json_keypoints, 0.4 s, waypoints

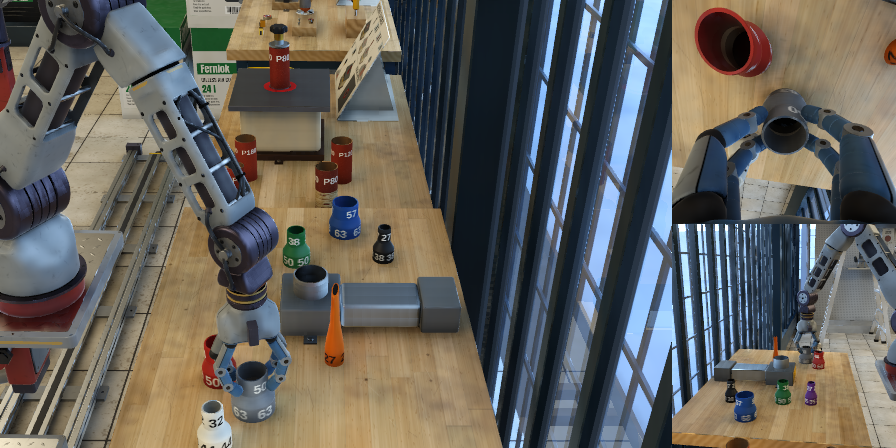R 705 -227 63, 0 -1 -100, 97 26 0, 36, tips 18 -25 147, 18 27 146, -18 27 146, -18 -24 146. Camera 831 -1172 896, 0 86 -50, 100 1 1
{"arm": {"points": [704.6, -226.5, 183.2, 678.0, -234.8, 63.1, 732.0, -220.2, 63.2], "thumb": [18.5, -25.1, 146.8], "index": [18.4, 26.9, 146.4], "middle": [-18.4, 26.7, 146.4], "ring": [-18.4, -24.3, 146.4]}}

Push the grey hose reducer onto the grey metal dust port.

{"arm": {"points": [704.6, -226.4, 192.0, 686.9, -232.4, 71.9, 723.1, -222.6, 72.0], "thumb": [18.4, -15.6, 143.8], "index": [18.4, 14.3, 143.5], "middle": [-18.4, 14.0, 143.5], "ring": [-18.4, -13.4, 143.4]}}
